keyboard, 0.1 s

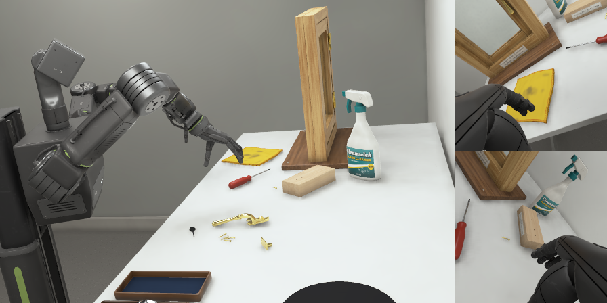R -78 474 1496, 0 100 0, 100 0 8, 81, tips 13 -10 103, 18 89 104, 3 90 105, -11 90 102, -24 88 86. L -172 492 1863, 1 100 1, -100 1 -7, 72, tips 13 4 105, 19 -79 107, 5 -82 106, -8 -33 55, -18 -32 50. Camera 1464, -4 29 96, 99 13 0

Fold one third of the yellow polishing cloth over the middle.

L> d16 f9 w5 i1 e1 l1 x13 thumb 0 -5 0 middle 0 5 0
